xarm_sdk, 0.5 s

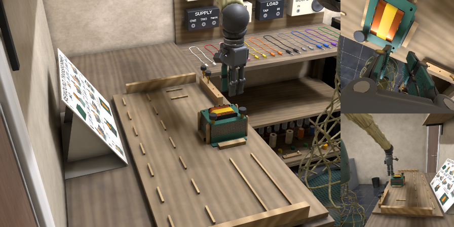R 630 -146 158, 1 0 -100, -9 -100 -1, 36. Camera 1353 738 728, -41 -76 -51, -86 50 -5
arm.set_servo_cartesian([630.5, -146.3, 158.0, -179.7, -0.5, -5.4])
arm.set_gripper_position(275)

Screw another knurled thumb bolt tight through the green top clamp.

arm.set_servo_cartesian([595.5, -258.9, 147.6, -180.0, 0.1, 35.0])
